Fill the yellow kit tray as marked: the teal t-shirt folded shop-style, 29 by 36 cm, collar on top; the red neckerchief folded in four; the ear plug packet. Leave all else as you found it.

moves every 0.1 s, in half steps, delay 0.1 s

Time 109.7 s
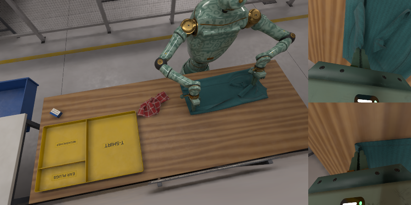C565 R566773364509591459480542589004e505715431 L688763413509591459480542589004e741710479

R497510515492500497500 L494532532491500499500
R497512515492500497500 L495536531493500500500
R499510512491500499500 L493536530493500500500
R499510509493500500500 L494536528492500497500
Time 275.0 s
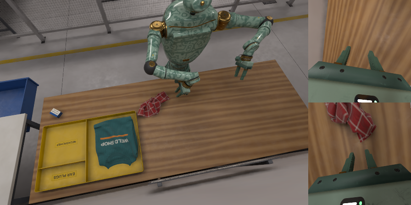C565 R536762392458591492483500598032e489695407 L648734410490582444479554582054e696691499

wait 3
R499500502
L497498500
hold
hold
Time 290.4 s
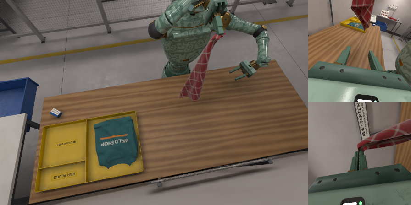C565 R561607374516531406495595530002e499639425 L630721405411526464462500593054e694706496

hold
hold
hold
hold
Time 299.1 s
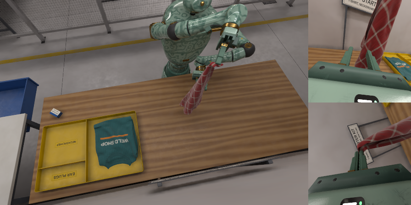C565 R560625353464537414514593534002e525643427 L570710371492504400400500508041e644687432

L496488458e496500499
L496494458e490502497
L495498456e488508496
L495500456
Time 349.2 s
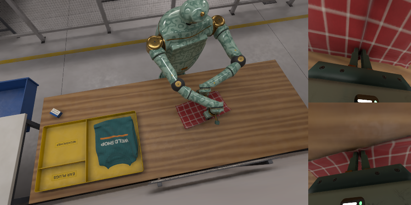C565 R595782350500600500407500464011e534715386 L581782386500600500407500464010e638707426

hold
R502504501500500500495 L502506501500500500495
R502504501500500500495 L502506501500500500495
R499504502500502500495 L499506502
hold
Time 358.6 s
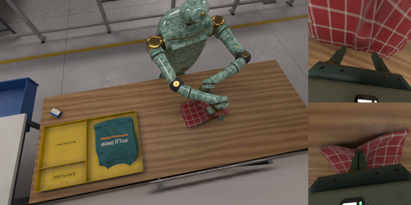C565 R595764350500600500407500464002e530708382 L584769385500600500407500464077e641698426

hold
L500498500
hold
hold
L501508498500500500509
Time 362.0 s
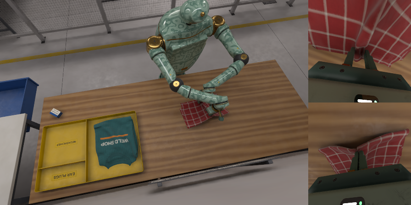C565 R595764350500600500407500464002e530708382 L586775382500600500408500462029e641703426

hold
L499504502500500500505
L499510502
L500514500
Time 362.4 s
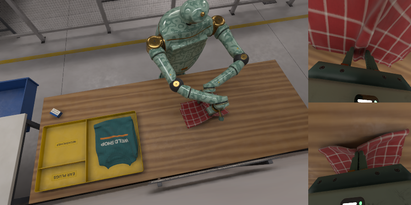C565 R595764350500600500407500464002e530708382 L586776382500600500408500462034e641703426

L500514500500500500497
L499514502
L499510502
hold
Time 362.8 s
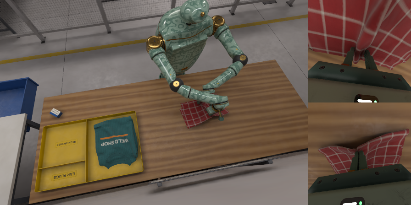C565 R595764350500600500407500464002e530708382 L586779382500600500408500462031e640705426

L500500500
L500500500500500500490
hold
L499498502
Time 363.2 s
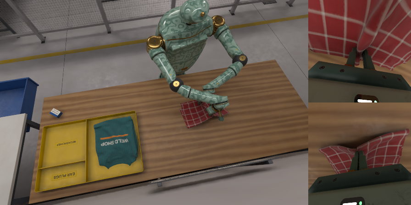C565 R595764350500600500407500464002e530708382 L586780382500600500407500462021e640706427

hold
L499498502500500500490
L500498500500500500490
L500496500500500500494
L499494502500500500494
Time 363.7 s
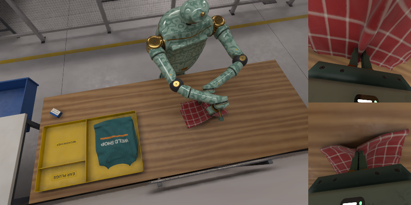C565 R595764350500600500407500464002e530708382 L586779382500600500407500462006e640705426

hold
hold
L502498501
hold
hold
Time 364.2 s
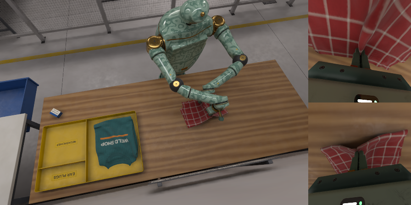C565 R595764350500600500407500464002e530708382 L586779382500600500408500462003e640705427

hold
L499492502
L498484503
L498478503
L499474504
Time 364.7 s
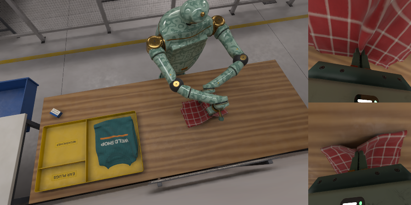C565 R595764350500600500407500464002e530708382 L586777382500600500407500462003e641703426

L499472504
L499472504
L499472504
L499474504
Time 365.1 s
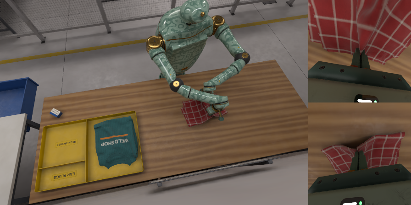C565 R595764350500600500407500464002e530708382 L586771383500600500408500462003e642699426

L498478503
L498486503
L499492502
hold
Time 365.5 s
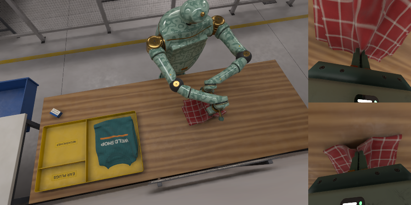C565 R595764350500600500407500464002e530708382 L586767384500600500408500462003e642697426

hold
hold
hold
R500512500 L500510500
R500526500 L502520501
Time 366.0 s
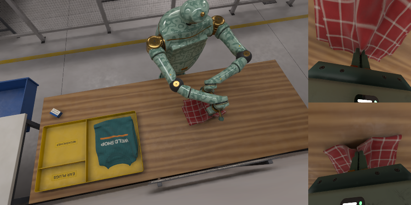C565 R595765350500600500407500464002e530709382 L586768383500600500408500462003e642697426

R500534500 L504526501
R500538500 L504530501
R500540500 L504530501
R502538501498500499510 L504526501498502499506
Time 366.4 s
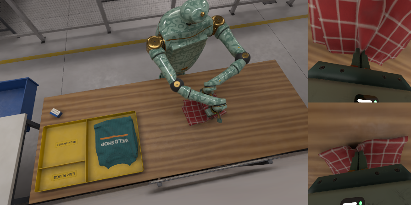C565 R595774350500600500407500464002e532712384 L587774383500600500407500462003e642702427

R502526501498500499507 L503518500
R500512500500500500511 L500508500500500500519
hold
R499496502500500500506 L499496502500500500506
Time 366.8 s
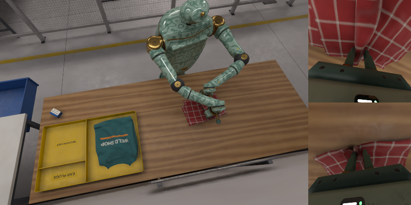C565 R595778350500600500407500464022e533714385 L587777383500600500407500463027e642703427

R499484502 L502486501
R497470500500502500500e491482489 L502474504500500500495
R497456498500506500500 L501462506500504500500
R495446496500512500504 L498456506500510500488
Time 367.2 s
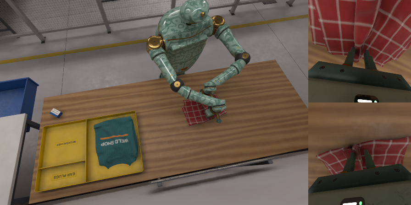C565 R595772350500600500406500466027e531711383 L587771384500600500407500464028e643700427

R489444495500522500500 L492456507500516500500e503482500
R483448490500526500500 L487458508500520500495
R484458488501522498500 L485468507500518500500
R486472492500516500500 L489480505500514500500
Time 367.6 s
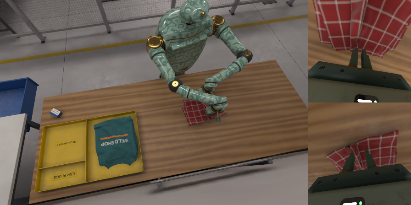C565 R592761347501600500402500482031e527706380 L585763385500600500403500476011e643696427

R492486497 L493490502
R498496499502502501500 L498496503
L499498502
hold
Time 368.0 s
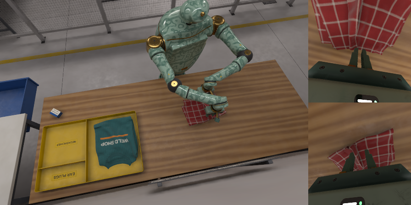C565 R591759347500600500401500486031e527705379 L584762385500600500402500479011e643695426

R499498502 B500500501
B502503510
B505509527
B507514544
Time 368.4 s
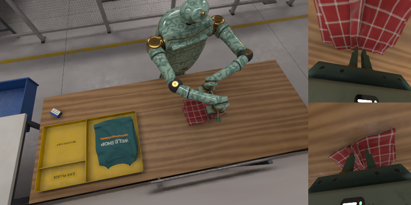C565 R598759348500600500402500482031e533705378 L589762387500600500403500475011e647695430

B508517555
B509519558
B509518554
B507514544
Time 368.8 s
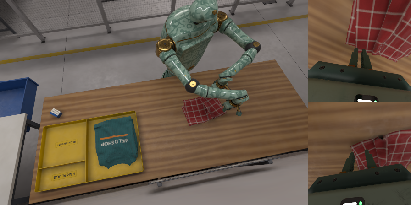C565 R630759360500600500406500466031e561705378 L616762396500600500409500459011e665695448

B504509528
hold
hold
hold
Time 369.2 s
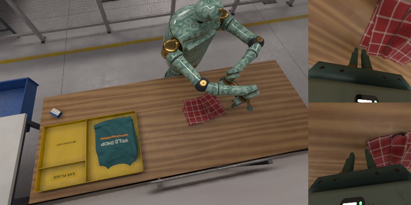C565 R639759364500600500408500461031e569705379 L622762400500600500411500455011e669695454

hold
hold
hold
hold
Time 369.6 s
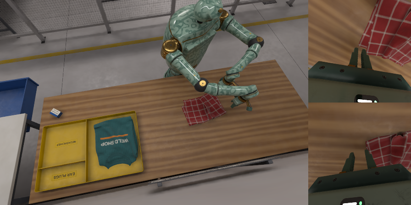C565 R639759364500600500408500461031e569705379 L623762400500600500411500455011e669695454

L476512500500502500503
L452528497500506500495
L439538495500508500500
L438544494500508500488
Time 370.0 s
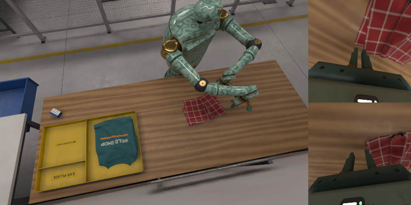C565 R639759364500600500408500461031e569705379 L614767399500600500409500458002e663699450

L450546498500508500500
L467542498
L480536497
L487532501
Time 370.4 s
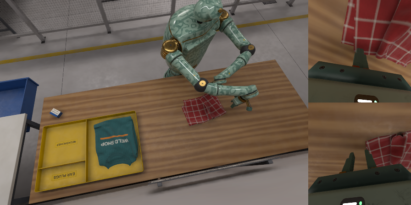C565 R639759364500600500408500461031e569705379 L606777398500600500408500462000e657705447

L493526502
L497520500
L500512500
L504506501
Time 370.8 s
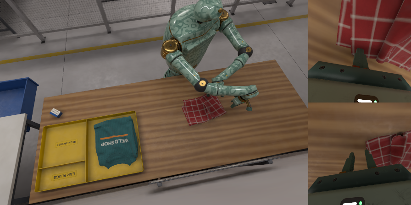C565 R639759364500600500408500461031e568705379 L605781398500600500408500462000e655708447

L516502499
L523502499
L526500499
L528500498
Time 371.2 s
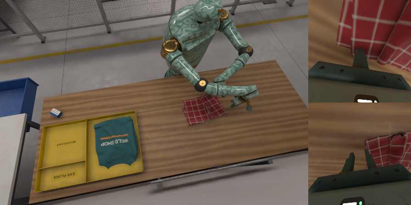C565 R639759364500600500408500461031e568705379 L609782398500600500408500462000e658708448

L528502498
L528500498
L528500498
L530502497
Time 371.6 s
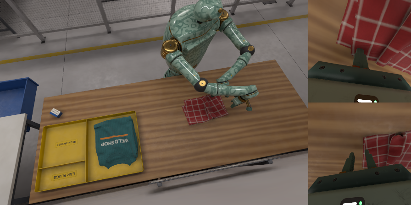C565 R639759364500600500408500461031e568705379 L615782397500600500408500462000e661708450

L526500499
L517500500
hold
L503500500
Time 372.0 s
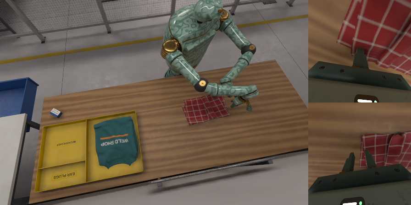C565 R639759364500600500408500461031e568705379 L619782397500600500408500462000e663708452

L502500501
hold
L499500502500502500500
L499494502
L499486502500504500518
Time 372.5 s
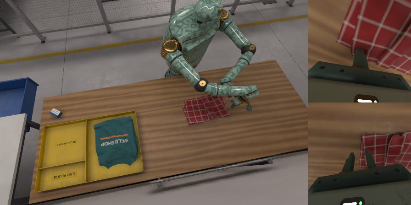C565 R639759364500600500408500461031e569705379 L619781397500600500407500463000e663708452

L501484506500508500500
L501486513500512500521
L498494516500512500500
L496504512500510500500
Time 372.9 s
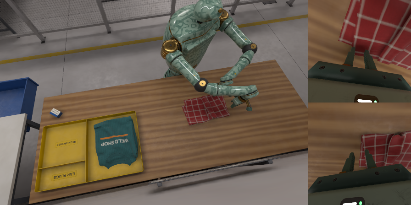C565 R639759364500600500408500461031e569705379 L619779399500600500405500470028e665707453

L497510508
L499514504
L499514502
L500512500
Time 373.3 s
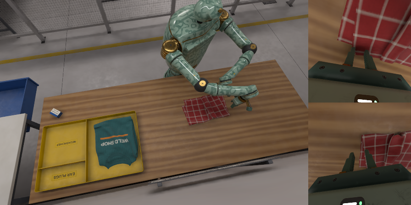C565 R639759364500600500408500461031e569705379 L619782400500600500404500472028e664709453

L500506500
hold
hold
L497506500500500500494
L496506499500500500490
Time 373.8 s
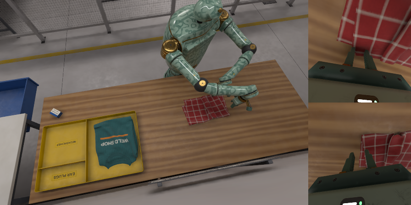C565 R639759364500600500408500461031e568705379 L619782400500600500404500472027e664709453

L496506499
L494506501500500500497
L493506500
L493506500502502501495
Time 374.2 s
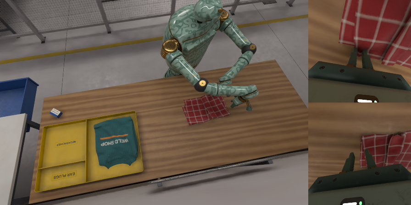C565 R639759364500600500408500461031e569705379 L618782400501600500404501472015e664709453

L493506500
L493506500499500502497
L492506501
L493506502500500500495
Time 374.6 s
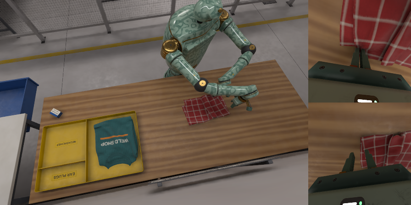C565 R639759364500600500408500461031e568705379 L617782399500600499404500472005e663709452

L493506500
L493506500
hold
hold
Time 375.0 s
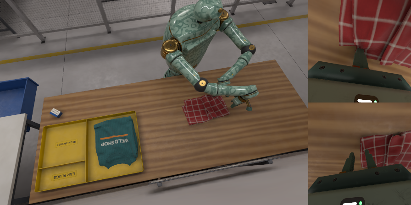C565 R639759364500600500408500461031e568705379 L616782399501600499404500472000e662709452

hold
L496500502
L496494502
L499484502
L499474502
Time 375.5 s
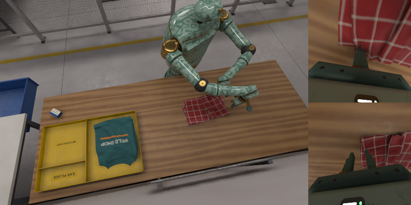C565 R639759364500600500408500461031e568705379 L616781399500600500404500472000e663708452

L493466500
L484464498
L481470499
L486476499
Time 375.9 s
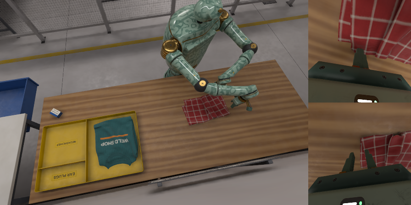C565 R639759364500600500408500461031e568705379 L614774399500600500404500472000e662703450

L493486500
L497496500
hold
hold
R476496500
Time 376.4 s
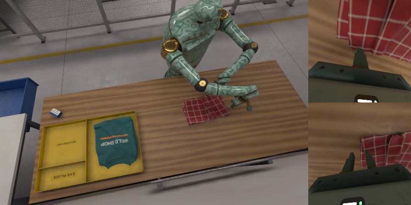C565 R639759364500600500408500461031e569705379 L612772399500600500404500472000e662702449

R450496498500502500493
R425496497
R410496498500502500494 L499500502
R404496499502504501500 L499500504
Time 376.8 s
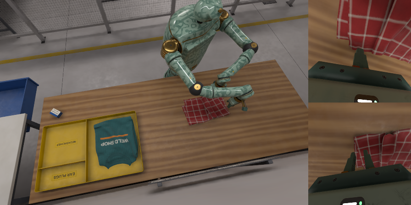C565 R627758364500600500407500462018e552707369 L612772399500600500404500472000e662702450

R406498500502504501495
R407498502 L500500503
R407500502502502501496 L500502503
R406500503502504501500
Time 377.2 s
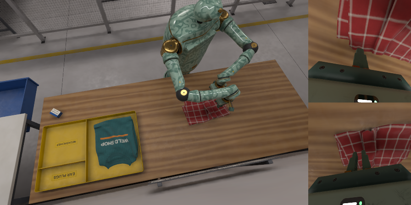C565 R607758363501600499407500464009e532708363 L612772399500600500404500472000e662702450

R403502504502504501500
R398508505502504501500 L499500504
R392516508500506503500 L499502504
R391520510500506503500
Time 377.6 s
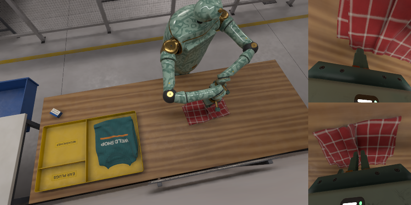C565 R585759364501600500405501468009e510708363 L612772400500600500404500472000e663702450

R394526509502504501503 L500502503
R401530510500504500503 L500504503
R413532511500506500490 L499504504
R433534510502506501500 L500506503
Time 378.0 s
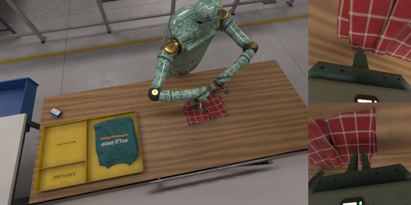C565 R563765366501600499404500471000e488707369 L612773400500600500404500472000e663703450

R451536509502504501500 L500508503
R467542508 L499514502
R479546509 L499522502
R488542506 L499524502
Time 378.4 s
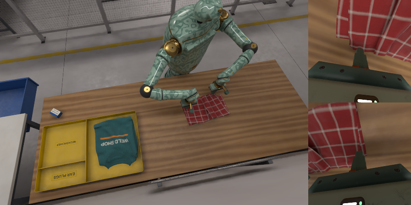C565 R553774368500600500404500474000e481709372 L612776401500600500404500472000e662705450

R495534504 L500522503
R499526502 L500520503
R500518500 L500516500
R500510500 L498510499
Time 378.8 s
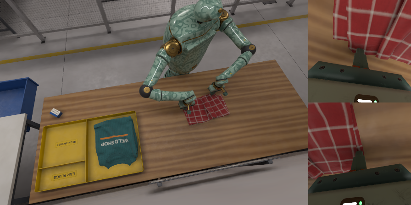C565 R552781369500600500404500473000e481711373 L612781401500600500404500472000e662708451

R499506502 L500506500
hold
hold
L507502500
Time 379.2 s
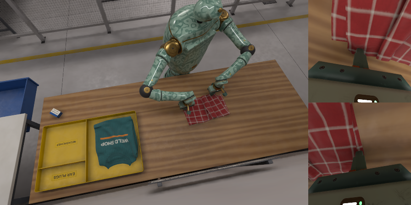C565 R552782369500600500404500473000e481711373 L612782401500600500404500472000e661708451

L516502502
L524502500
L530502500
L532502501
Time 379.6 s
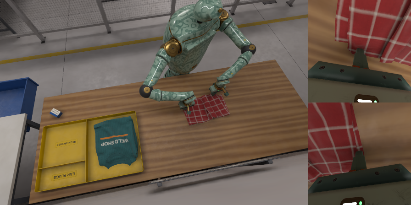C565 R552782369500600500404500473000e481711373 L617782401500600500404500472000e664708453

L532502501
L533502502
L533502502
L533502502
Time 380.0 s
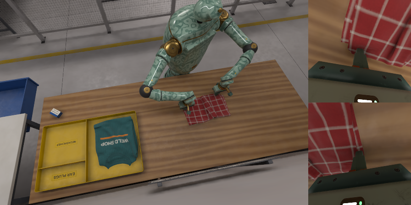C565 R552782369500600500404500473000e481711373 L623782401500600500404500472000e667708456

L532502501
L532502501
L532502501
L526502502
